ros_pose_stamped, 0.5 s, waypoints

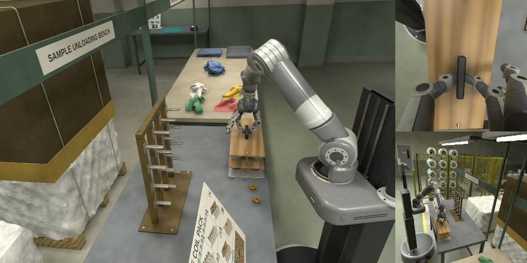R 257 -476 172, 6 12 -99, 97 -23 3, 11, tips 0 -19 175, 30 96 176, 0 15 178, -30 99 175. Base. Camera 591 766 902, -5 -87 -50, -99 9 -5
pose: {position: {x: 0.2566, y: -0.4759, z: 0.1716}, orientation: {x: -0.783, y: -0.618, z: -0.064, w: 0.029}}
gripper: {position: 0.0113}
thumb: {thumb_x: 0.0000, thumb_y: -0.0191, thumb_z: 0.1752}
index: {index_x: 0.0303, index_y: 0.0962, index_z: 0.1760}
middle: {middle_x: 0.0000, middle_y: 0.0155, middle_z: 0.1775}
ring: {ring_x: -0.0303, ring_y: 0.0994, ring_z: 0.1749}
base: {forward: 0.0000, left: 0.0000, turn_left: 0.000}

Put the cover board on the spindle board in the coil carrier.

pose: {position: {x: 0.2571, y: -0.4754, z: 0.1602}, orientation: {x: -0.783, y: -0.618, z: -0.062, w: 0.026}}
gripper: {position: 0.0147}
thumb: {thumb_x: 0.0000, thumb_y: -0.0214, thumb_z: 0.1753}
index: {index_x: 0.0303, index_y: 0.0961, index_z: 0.1761}
middle: {middle_x: 0.0000, middle_y: 0.0179, middle_z: 0.1778}
ring: {ring_x: -0.0303, ring_y: 0.0992, ring_z: 0.1750}
base: {forward: 0.0002, left: 0.0000, turn_left: 0.000}
